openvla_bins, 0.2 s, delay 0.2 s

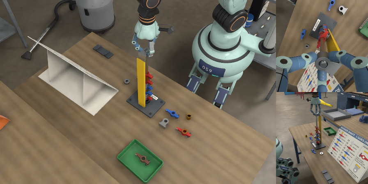R 36 -170 1127, 2 60 80, -65 62 -44, 25, tips 0 -19 146, 18 10 147, -19 11 147. Base. Camera 1171, -2 -59 -80

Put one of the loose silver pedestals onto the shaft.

128 135 137 109 116 137 19 128 128 128 128 128 128 128 128 128 128 128 128
